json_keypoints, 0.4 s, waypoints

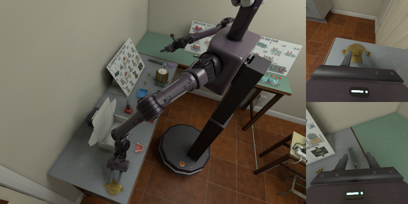R 619 -281 158, 76 4 -64, 5 -100 0, 59. L 153 755 41, -35 68 -64, 89 46 0, 33. Base. Camera -90 845 1039, 35 -52 -78, -77 -64 8
{"right": {"points": [527.3, -286.1, 235.2, 616.8, -242.0, 157.8, 621.0, -320.5, 157.8]}, "left": {"points": [195.0, 673.3, 117.8, 176.0, 767.0, 40.6, 129.2, 742.5, 40.4]}, "base": [0.0, 0.0, 0.000]}

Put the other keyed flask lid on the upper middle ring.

{"right": {"points": [527.5, -285.9, 235.2, 617.0, -241.8, 157.7, 621.2, -320.2, 157.8]}, "left": {"points": [184.1, 693.6, 98.0, 165.2, 787.2, 20.7, 118.4, 762.8, 20.6]}}
